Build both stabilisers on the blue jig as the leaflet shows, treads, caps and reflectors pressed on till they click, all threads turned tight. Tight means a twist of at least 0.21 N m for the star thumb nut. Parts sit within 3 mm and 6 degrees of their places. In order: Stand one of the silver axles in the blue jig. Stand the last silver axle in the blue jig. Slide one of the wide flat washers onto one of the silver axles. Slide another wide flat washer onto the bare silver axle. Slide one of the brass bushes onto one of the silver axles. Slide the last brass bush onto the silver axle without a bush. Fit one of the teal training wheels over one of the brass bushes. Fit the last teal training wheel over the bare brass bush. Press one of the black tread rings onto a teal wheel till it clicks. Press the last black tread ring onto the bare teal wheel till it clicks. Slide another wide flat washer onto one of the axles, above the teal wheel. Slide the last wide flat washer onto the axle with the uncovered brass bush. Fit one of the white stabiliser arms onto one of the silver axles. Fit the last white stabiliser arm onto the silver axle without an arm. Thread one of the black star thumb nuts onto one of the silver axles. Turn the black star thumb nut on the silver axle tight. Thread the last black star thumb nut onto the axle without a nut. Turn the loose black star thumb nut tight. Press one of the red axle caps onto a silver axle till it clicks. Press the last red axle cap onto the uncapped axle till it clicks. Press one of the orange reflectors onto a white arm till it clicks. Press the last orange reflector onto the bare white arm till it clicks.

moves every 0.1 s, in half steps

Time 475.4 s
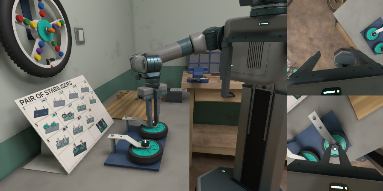C517 R508598448500600500580500560037e495539531 L562541351500600500429500570128e641489323

hold
hold
R501498501499486499500
R501498501499444499500
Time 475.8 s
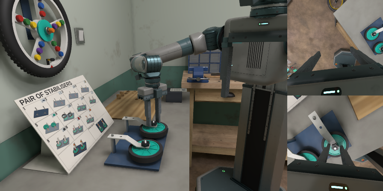C517 R508598448500600500579500561042e495538531 L562541351500600500429500570128e641489323

R501498501500400500500e494480500
R501498501500372500500
R501498501500362500500
R500500503500358500500
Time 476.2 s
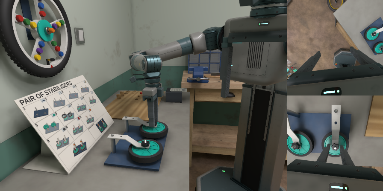C517 R509598447500600500535500594042e494535531 L562541351500600500429500570128e640489323

R500498503500358500500e494476500
R502498504500358500500
R501498501500358500500
R501498501500356500500
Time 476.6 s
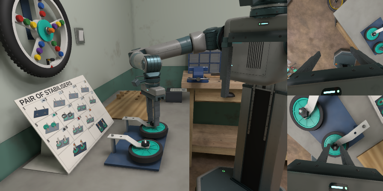C517 R508598448500600500444500583042e494531531 L562541351500600500429500570128e640489323

R501498501500356500500
R501498501500356500500e497482494
R501498501500358500500
R501498501500358500500
